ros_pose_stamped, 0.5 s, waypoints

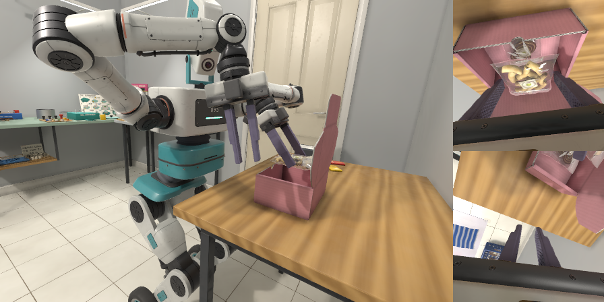R 446 -254 971, 26 0 -97, 91 33 24, 29. L 480 -7 924, 61 2 -79, -3 100 1, 108. Base. Camera 663 -648 1090, -55 80 -24, 81 58 5
right_pose: {position: {x: 0.4455, y: -0.2535, z: 0.9711}, orientation: {x: 0.575, y: 0.808, z: 0.075, w: 0.107}}
right_gripper: {position: 0.0295}
left_pose: {position: {x: 0.4800, y: -0.0074, z: 0.9237}, orientation: {x: -0.013, y: 0.946, z: 0.007, w: 0.324}}
left_gripper: {position: 0.1083}
base: {forward: 0.0000, left: 0.0000, turn_left: 0.000}

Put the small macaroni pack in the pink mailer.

right_pose: {position: {x: 0.4456, y: -0.2534, z: 0.9710}, orientation: {x: 0.574, y: 0.808, z: 0.075, w: 0.106}}
left_pose: {position: {x: 0.4861, y: -0.0140, z: 0.8569}, orientation: {x: -0.011, y: 0.946, z: 0.004, w: 0.325}}
left_gripper: {position: 0.1071}
base: {forward: 0.0001, left: -0.0001, turn_left: 0.000}
